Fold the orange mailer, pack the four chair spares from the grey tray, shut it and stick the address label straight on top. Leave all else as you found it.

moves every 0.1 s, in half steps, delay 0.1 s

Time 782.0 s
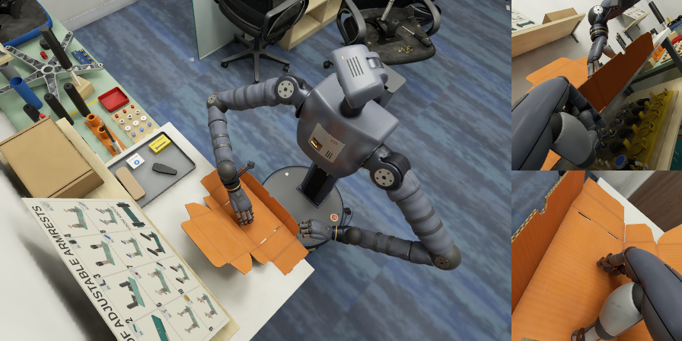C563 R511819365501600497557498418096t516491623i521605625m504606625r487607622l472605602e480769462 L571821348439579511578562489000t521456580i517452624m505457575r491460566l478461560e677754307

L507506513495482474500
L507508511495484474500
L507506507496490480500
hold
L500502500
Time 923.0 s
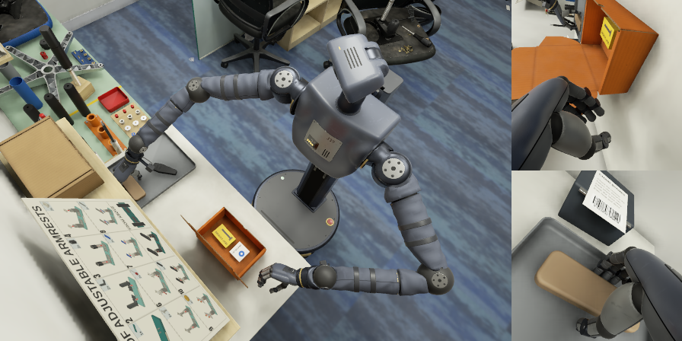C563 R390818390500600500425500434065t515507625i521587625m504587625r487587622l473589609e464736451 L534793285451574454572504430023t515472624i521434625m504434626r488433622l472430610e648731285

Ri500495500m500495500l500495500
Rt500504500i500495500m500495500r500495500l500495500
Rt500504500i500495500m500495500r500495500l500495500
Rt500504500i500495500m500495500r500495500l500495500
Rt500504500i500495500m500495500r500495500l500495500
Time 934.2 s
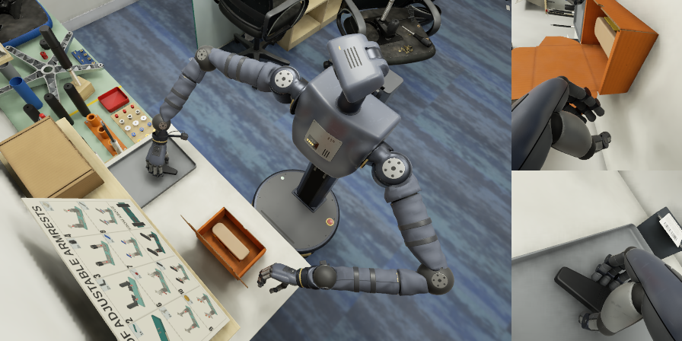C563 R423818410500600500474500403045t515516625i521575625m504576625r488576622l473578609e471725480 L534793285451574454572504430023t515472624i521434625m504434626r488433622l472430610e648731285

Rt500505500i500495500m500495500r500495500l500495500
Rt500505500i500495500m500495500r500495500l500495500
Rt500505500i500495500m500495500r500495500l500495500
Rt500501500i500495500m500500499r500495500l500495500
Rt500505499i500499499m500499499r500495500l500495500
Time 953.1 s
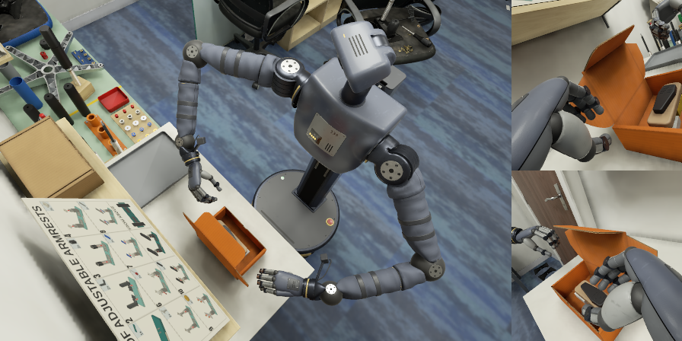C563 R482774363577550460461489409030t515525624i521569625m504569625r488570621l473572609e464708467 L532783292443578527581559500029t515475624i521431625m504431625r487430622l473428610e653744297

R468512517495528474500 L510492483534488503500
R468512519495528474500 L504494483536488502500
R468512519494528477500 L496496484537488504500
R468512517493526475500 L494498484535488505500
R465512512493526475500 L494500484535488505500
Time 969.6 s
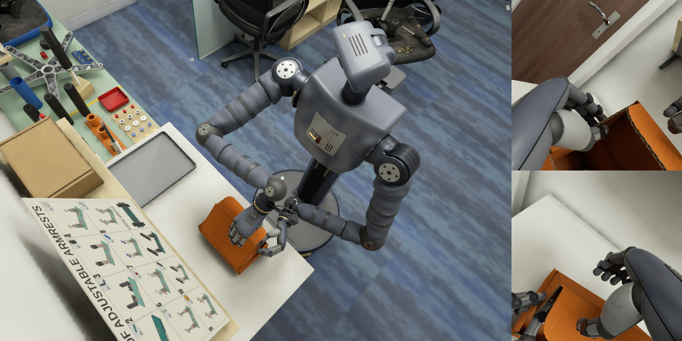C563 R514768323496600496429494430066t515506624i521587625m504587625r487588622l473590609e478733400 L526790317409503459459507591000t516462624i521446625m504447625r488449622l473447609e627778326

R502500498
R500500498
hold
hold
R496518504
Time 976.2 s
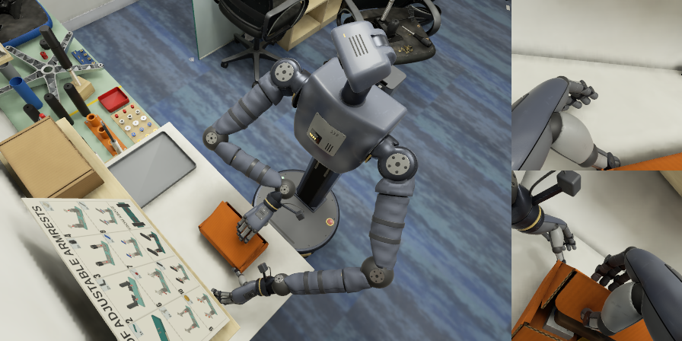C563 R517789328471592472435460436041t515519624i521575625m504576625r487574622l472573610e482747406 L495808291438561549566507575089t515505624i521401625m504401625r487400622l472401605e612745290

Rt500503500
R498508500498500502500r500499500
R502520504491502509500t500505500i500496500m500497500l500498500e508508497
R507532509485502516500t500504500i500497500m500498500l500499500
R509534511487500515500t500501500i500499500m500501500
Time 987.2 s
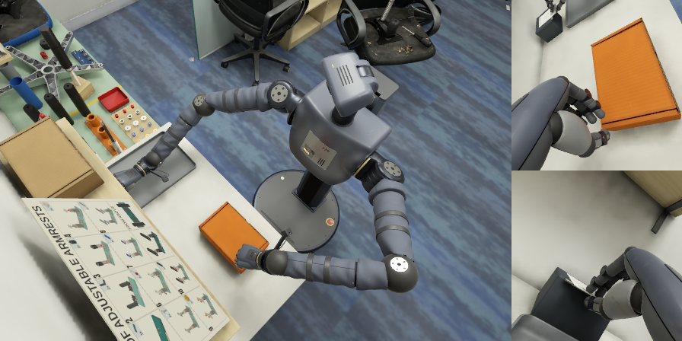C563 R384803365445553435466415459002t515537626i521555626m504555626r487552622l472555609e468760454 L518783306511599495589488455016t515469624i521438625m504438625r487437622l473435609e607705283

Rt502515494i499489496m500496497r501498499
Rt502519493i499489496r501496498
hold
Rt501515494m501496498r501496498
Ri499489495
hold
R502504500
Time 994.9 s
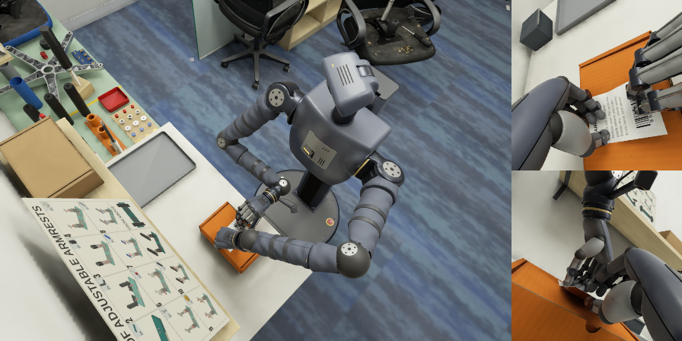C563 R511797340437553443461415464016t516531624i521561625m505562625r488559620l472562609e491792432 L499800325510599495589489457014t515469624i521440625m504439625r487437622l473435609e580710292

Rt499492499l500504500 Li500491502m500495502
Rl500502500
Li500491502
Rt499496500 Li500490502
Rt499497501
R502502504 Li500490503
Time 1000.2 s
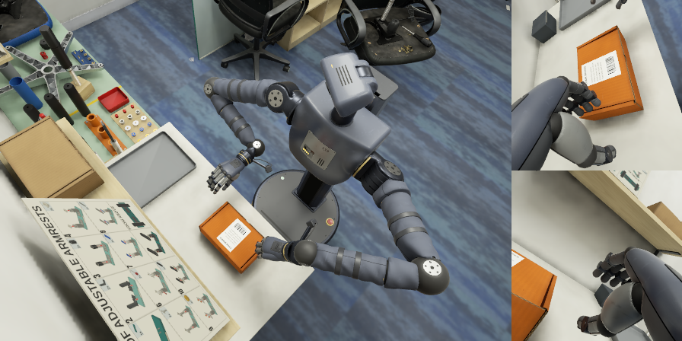C563 R487790375448567446453425452060t515509625i521584626m504584625r487584622l473587610e477763478 L538778312511599494589488456060t515491624i521416625m504416625r487416622l472413609e627705282

R500490500e500492500 L500490500e500490500
R500476500e500476500 L498476500e500474500
R500462500e500462500 L500460500e500462500
R500450500e500456500 L502450500e502458500
R500450500e500456500 L500450500e502458500
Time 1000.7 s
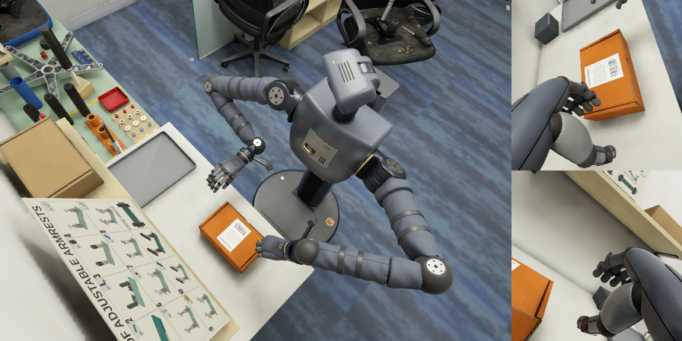C563 R487784375448567446453425452060t515509625i521584626m504584625r487584622l473587610e477755478 L538772312511599494589488457060t515491624i521416625m504416625r487416622l472413610e627697282

R500454500e500458500 L500454500e500458500
R500460500e500460500 L500460500e500458500
R500462502e500460500 L500464500e500460500
R500470502e500464498 L500470500e498464500
R500482500e502474498 L500482500e498472498
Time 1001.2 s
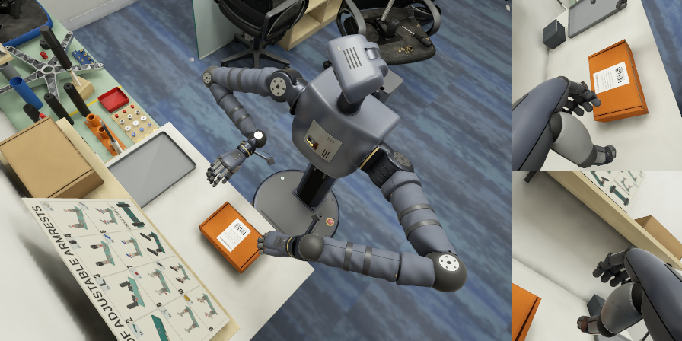C563 R487772375448567446453425452060t515509625i521584626m504584625r487584622l473587610e477744478 L538760312511599494589488457060t515491624i521416625m504416625r487416622l472413610e627686282

L500494500
hold
hold
hold
hold
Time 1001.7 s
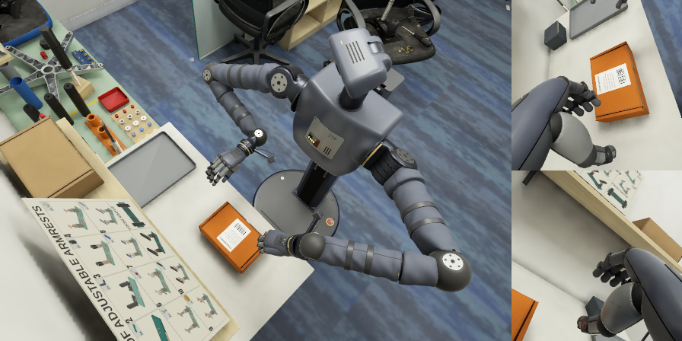C563 R487771375448567446453426452060t515509625i521584626m504584625r487584622l473587610e477743478 L538758312511599494589488457060t515491624i521416625m504416625r487416622l472413610e627684282

hold
hold
hold
hold
hold
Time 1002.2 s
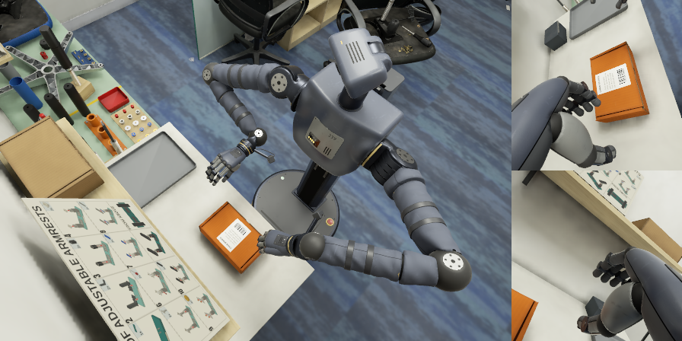C563 R487770375448567446453425452060t515509625i521584626m504584625r487584622l473587610e477743478 L538758312511599494589488457060t515491624i521416625m504416625r487416622l472413610e627684282

hold
hold
hold
hold
hold
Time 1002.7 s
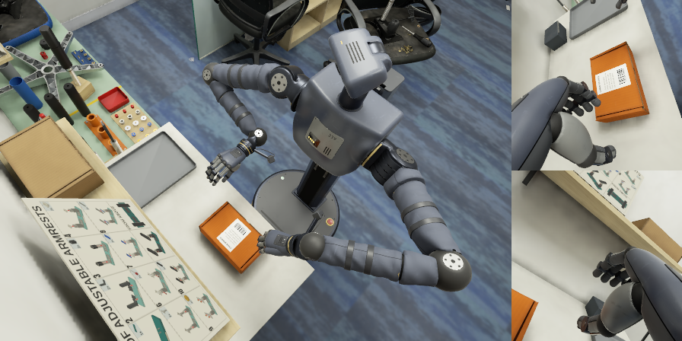C563 R487770375448567446454425452060t515509625i521584626m504584625r487584622l473587610e477743478 L538758312511599494589488457060t515491624i521416625m504416625r487416622l472413610e627684282

done
